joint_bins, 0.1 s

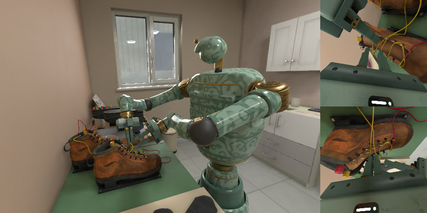R joints 66 43 -52 102 -131 103 107, 515 -165 942, 9 41 -91, -100 2 -9, 4. L joints 83 -5 -104 102 46 -117 54, 484 -128 951, 90 -18 -41, -41 1 -91, 26. Torso joints 297. Base. Camera 710 511 1280, -47 -85 -22, -87 49 -3

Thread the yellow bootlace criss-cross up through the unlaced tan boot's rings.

128 128 128 128 128 128 128 0 128 128 128 128 128 128 128 60 128 128 128 128
